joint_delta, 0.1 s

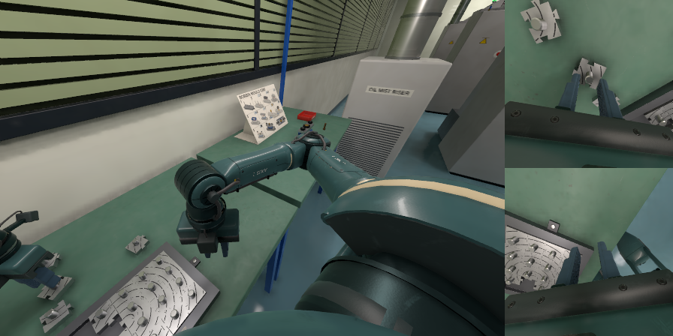R joints 75 41 -77 135 -96 100 129, 301 -121 111, 1 0 -100, -60 -80 0, 28. L joints 97 36 -113 82 -82 72 4, 530 213 50, 0 0 -100, -64 -77 0, 28. Torso joints 402. Base. Camera 96 -56 495, 62 -52 -59, -64 -77 0

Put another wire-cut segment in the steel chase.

L486496497495492487501500 B500500500
